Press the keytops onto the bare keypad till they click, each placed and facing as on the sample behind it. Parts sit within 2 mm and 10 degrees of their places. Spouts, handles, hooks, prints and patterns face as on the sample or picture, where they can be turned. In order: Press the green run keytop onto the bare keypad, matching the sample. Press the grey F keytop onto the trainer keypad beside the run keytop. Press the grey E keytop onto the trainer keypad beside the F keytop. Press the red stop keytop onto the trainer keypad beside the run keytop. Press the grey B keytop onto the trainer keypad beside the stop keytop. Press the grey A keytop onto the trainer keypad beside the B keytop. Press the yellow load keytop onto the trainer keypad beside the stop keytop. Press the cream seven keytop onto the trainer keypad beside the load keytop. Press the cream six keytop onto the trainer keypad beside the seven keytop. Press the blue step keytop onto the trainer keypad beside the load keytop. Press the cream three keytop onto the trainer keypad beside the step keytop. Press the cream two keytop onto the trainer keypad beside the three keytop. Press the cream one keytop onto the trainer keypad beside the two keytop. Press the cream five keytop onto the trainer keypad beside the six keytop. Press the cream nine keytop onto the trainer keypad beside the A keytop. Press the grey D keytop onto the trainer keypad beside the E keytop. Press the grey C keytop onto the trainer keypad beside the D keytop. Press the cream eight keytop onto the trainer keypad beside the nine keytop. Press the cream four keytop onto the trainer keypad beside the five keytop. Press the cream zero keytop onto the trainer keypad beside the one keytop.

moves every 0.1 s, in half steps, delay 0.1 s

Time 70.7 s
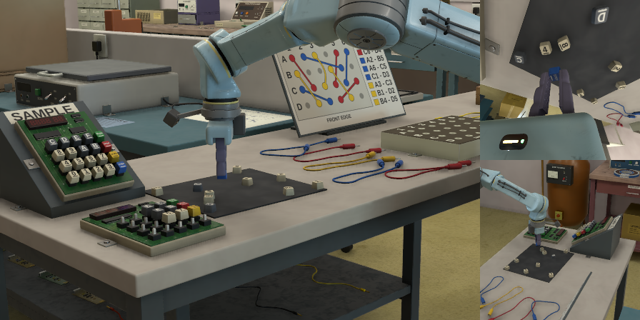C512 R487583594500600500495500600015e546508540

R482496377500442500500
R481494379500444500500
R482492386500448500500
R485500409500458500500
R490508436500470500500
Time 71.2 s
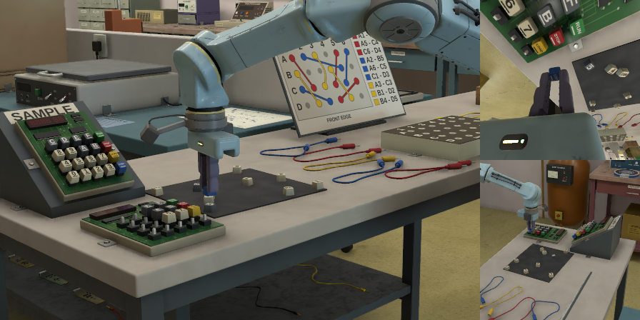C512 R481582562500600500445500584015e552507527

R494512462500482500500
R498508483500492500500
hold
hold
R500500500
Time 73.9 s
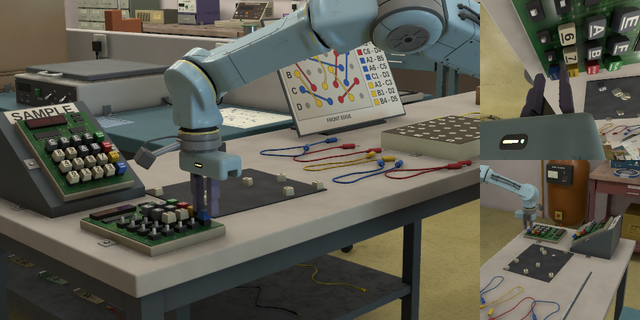C512 R480587555500600500434500575024e552509525

R509472518500484500500
R524482551500454500500
R534494579501430502500
R542500591501420502500
R547502595500414500500
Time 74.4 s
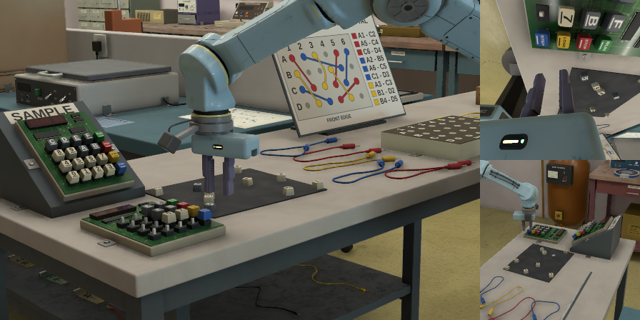C512 R486583567499600500410499545024e553500532

R547504600502410499500
R545506601502408499500
R547508600500406500500
R548510601500408500500e510470589
R549512605503406501500
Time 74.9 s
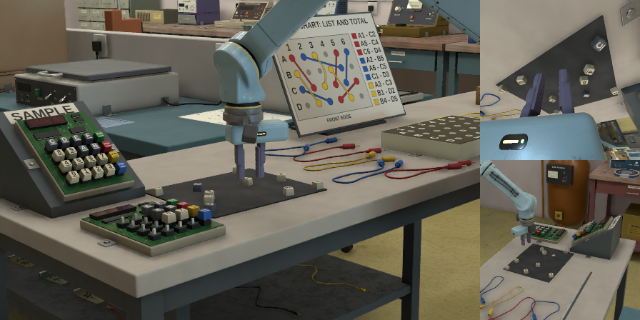C512 R499585595500600499408500460024e555487555

R549514605503402501500
R550516607502402499500
R548518601502406499500
R540518587500420500500
R533514569500438500500
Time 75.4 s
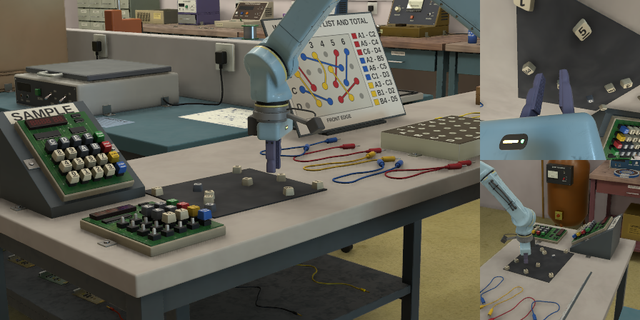C512 R513589623500600500475500403024e560482583

R519510542500460500500
R509506518500482500500
R503504505500494500500
R501502502
hold
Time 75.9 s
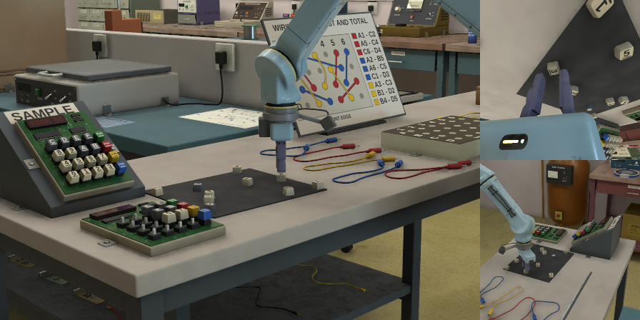C512 R517591631500600499500499400024e563483594

hold
R500508500
R500514500500498500500
R500514500
R500512500503498501476
R501508502
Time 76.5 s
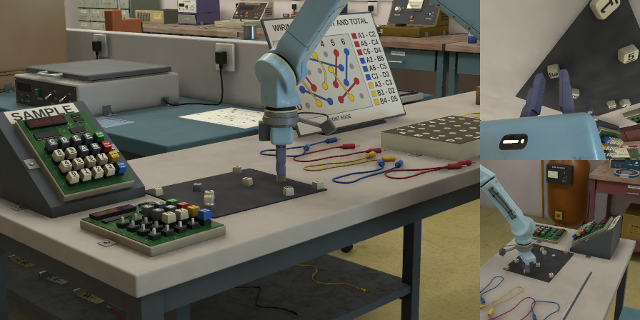C512 R517594631500600500501500400024e562484594

R501502502500500500500
hold
hold
hold
hold
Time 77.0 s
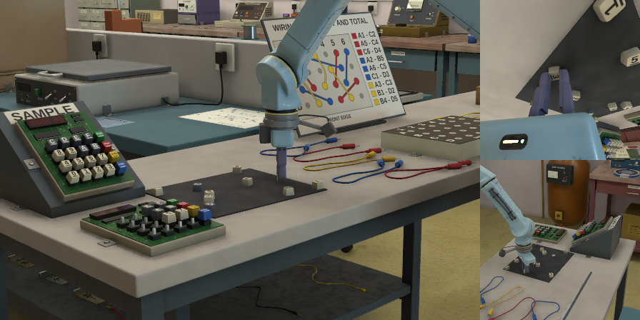C512 R517594631500600500501500400015e562484595

hold
R500478500
R497460495500506500500
R482462464500530500500
R464478431499560498500
R454484407499578498500
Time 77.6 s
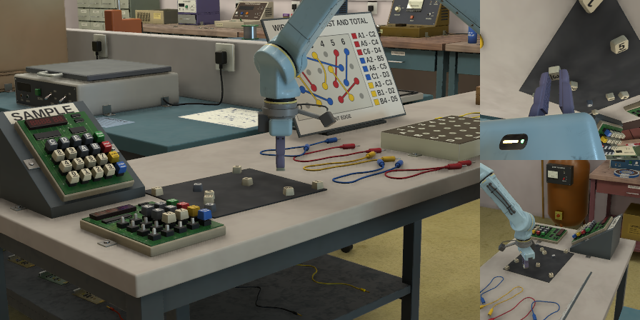C512 R514587626500600500485500401015e561481586

R449484396500588500500
R445486393498594501500
R445490393498594501500
R447492392497594499500
R447494392499592498500
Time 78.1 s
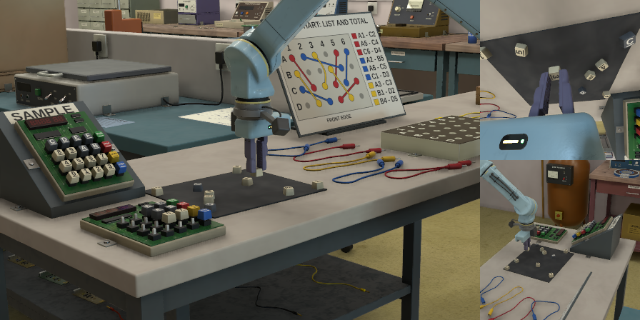C512 R500584597500600500415500447015e556486558

R447494392499594498500
R448494394500592500500
R450494398498590501500
R449496396498592501500
R451498399500588500500
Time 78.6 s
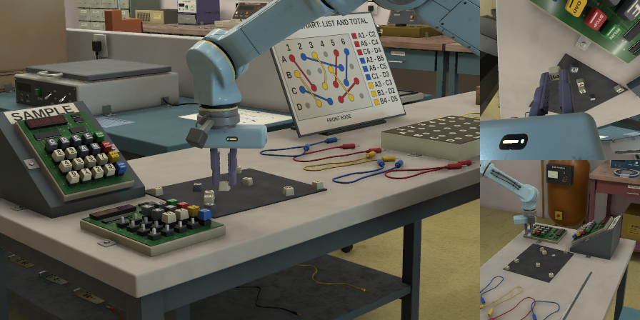C512 R485582568500600500405500532015e553500534

R459504415500574500500
R469510439498554501500
R481512467498532501500
R493510486498514501500
R499504498500506500500
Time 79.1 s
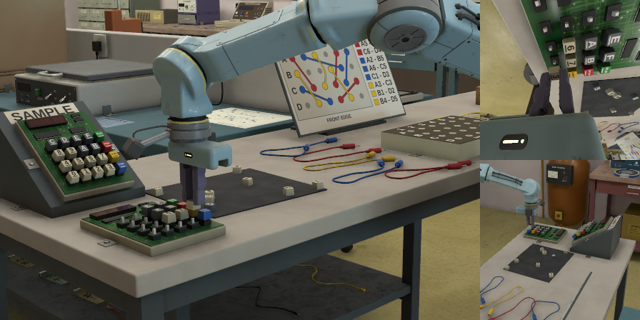C512 R476584551500600500434500575015e551510526

R499500503500502500500
Re500506496
hold
hold
R500502500
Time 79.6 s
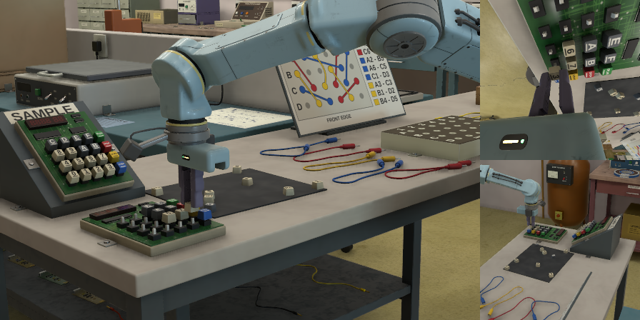C512 R476584551500600500435500576015e551511525

hold
R500502500
hold
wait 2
R500508500500498500500
R500516500
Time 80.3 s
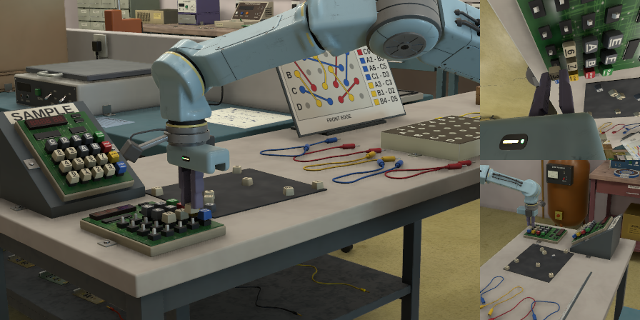C512 R476584551500600500435500576015e551512525

R500522500
R500522500
R500530500
R497542499
R496548500
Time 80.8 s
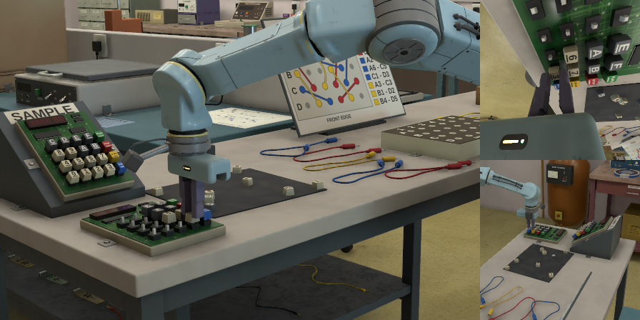C512 R476588551499600499434500575015e550514525

hold
R498526501
R498502501
R499498503
hold
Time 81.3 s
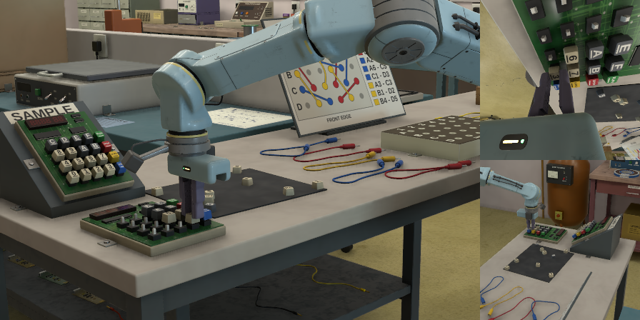C512 R476588551500600500434501575015e550513525

R499496503
hold
R499496503500500500510
R499496503500500500509
hold
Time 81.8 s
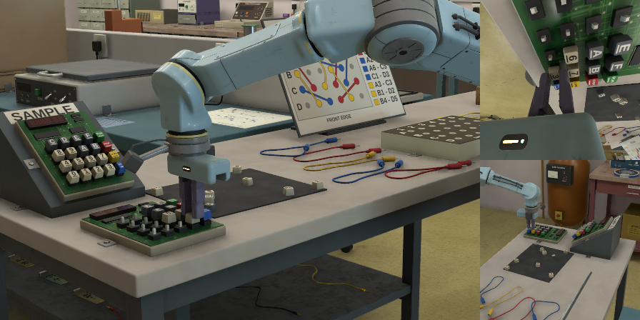C512 R476588551500600500434500575023e550513525

hold
R500498500
R499484498
R502472504500502500500
R511476535500516500500
R522490570500532500500
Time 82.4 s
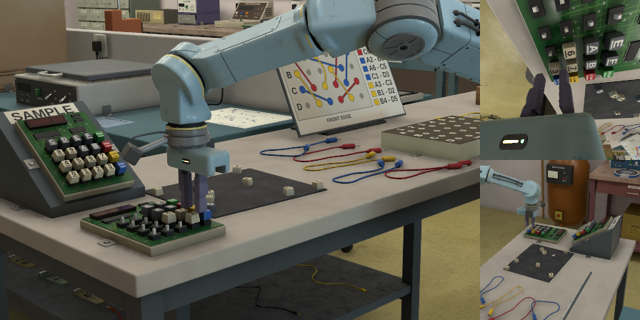C512 R476584551500600500435500576024e551511526

R529498595500544500500
R533500609500550500500
R537504616500552500500
R537508616500554500500
R537510616500554500500
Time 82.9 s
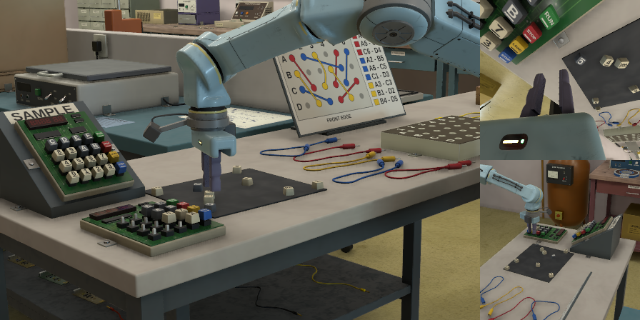C512 R486583580500600500475500597024e548507535

R537512616500552500500
R534514615500552500500e475524549
R535516612500552500500
R535520612499552498500
R534518606500548500500
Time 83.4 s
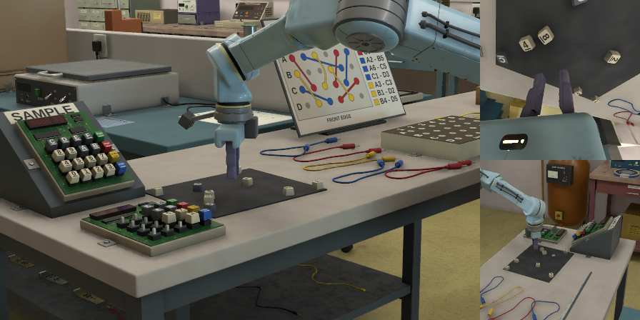C512 R496587612500600500526500596024e542513550

R528518585502540499500
R519514560500528500500
R511510535500516500500
R504506516
R500502504500502500500
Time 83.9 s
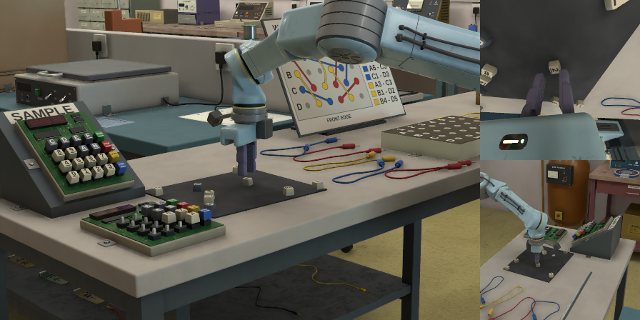C512 R502591629500600500552500585024e539517559

hold
hold
hold
R499506498
R500514500
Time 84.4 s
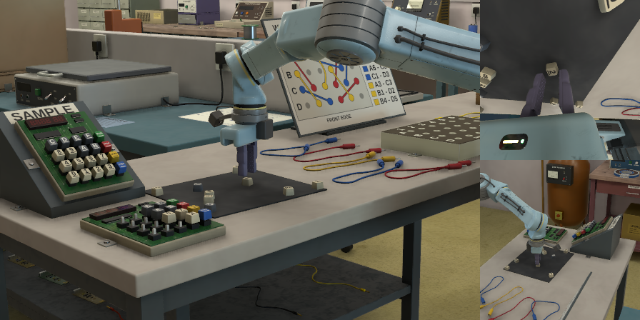C512 R502591630500600500553500585024e539517560

R500516500
R500512500502500499476
R499506498
hold
R499500498
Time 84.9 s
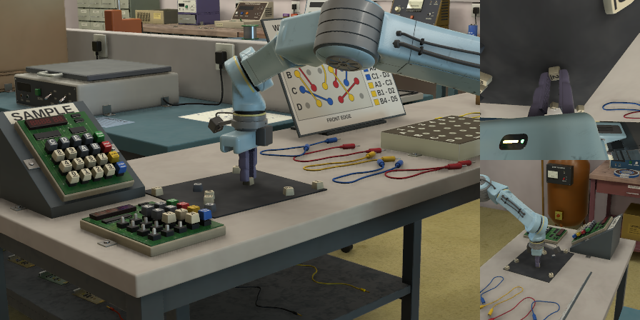C512 R502594630500600500553499585015e539520560

hold
hold
hold
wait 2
R500478500
R499460494498496501500
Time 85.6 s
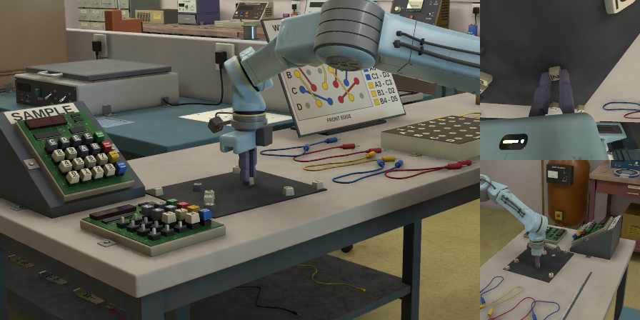C512 R502594629500600500553500585015e539520559

R488462463500484500500
R474476428500470500500
R463482398500456500500
R459484386500450500500
R457486381500448500500
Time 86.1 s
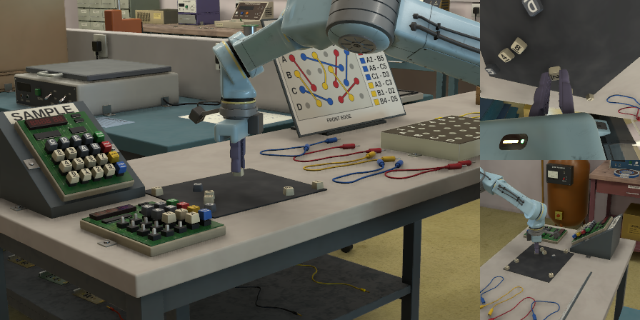C512 R494585609500600500524500597015e543511547

R456488379500446500500
R459490380500448500500e518498443
R458492378500448500500
R456492379500448500500
R456490379500448500500
